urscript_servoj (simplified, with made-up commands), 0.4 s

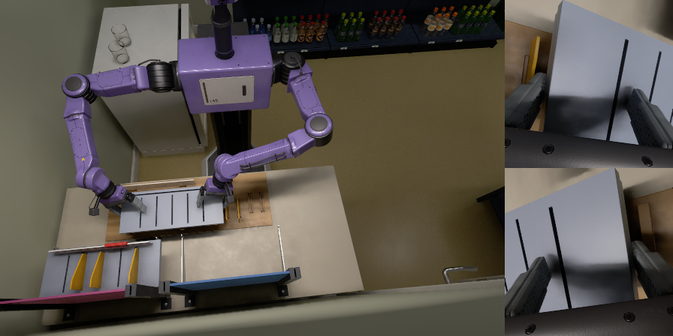R joints 142 89 26 103 92 63 -7, 499 -409 136, 34 38 -86, -1 -92 -40, 94. L joints 92 16 76 99 51 62 81, 498 -102 136, 34 -38 -86, 1 -91 41, 94. Torso joints 814. Base. Camera 859 11 1205, -42 5 -90, 10 100 1
right: servoj([2.4713, 1.5535, 0.4586, 1.7958, 1.5992, 1.0992, -0.1293])
right: rq_move(0)
left: servoj([1.6059, 0.2729, 1.3322, 1.7269, 0.8947, 1.0809, 1.4168])
left: rq_move(0)
set_torso([0.814])
set_base([0.000, 0.000, 0.0000])

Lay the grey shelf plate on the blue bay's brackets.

right: servoj([2.4319, 1.3338, 0.5067, 1.9862, 1.6394, 0.9203, 0.2546])
left: servoj([1.6802, 0.6138, 1.3389, 1.9421, 1.0054, 1.0540, 1.2484])
set_base([0.000, 0.000, -0.0001])
